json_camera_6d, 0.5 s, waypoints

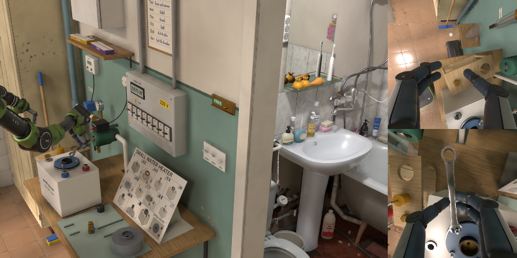R -568 80 2190, 9 77 63, 81 31 -50, 9, tips 0 -13 144, 12 13 146, -12 13 146. L -874 -30 2267, 10 73 68, 91 -34 23, 42, tips 0 30 146, 12 -28 146, -12 -29 147. Base. Camera 1207, 1 -92 -40
{"right": {"position": [-0.568, 0.080, 2.190], "rotation": [0.579, -0.555, 0.597, 0.810, 0.311, -0.497], "gripper": 0.009, "thumb": [0.000, -0.013, 0.144], "index": [0.012, 0.013, 0.146], "middle": [-0.012, 0.013, 0.146]}, "left": {"position": [-0.874, -0.030, 2.267], "rotation": [-0.396, -0.594, 0.700, 0.913, -0.337, 0.230], "gripper": 0.042, "thumb": [0.000, 0.030, 0.146], "index": [0.012, -0.028, 0.146], "middle": [-0.012, -0.029, 0.147]}, "base": [0.000, 0.000, 0.000]}

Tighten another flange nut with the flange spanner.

{"right": {"position": [-0.580, 0.078, 2.191], "rotation": [0.440, -0.603, 0.665, 0.893, 0.216, -0.395], "gripper": 0.000, "thumb": [0.000, -0.002, 0.140], "index": [0.012, 0.006, 0.142], "middle": [-0.012, 0.003, 0.142]}, "left": {"position": [-0.874, -0.030, 2.267], "rotation": [-0.396, -0.594, 0.700, 0.913, -0.336, 0.231], "gripper": 0.042, "thumb": [0.000, 0.030, 0.145], "index": [0.012, -0.029, 0.146], "middle": [-0.012, -0.029, 0.147]}, "base": [0.000, 0.000, 0.000]}
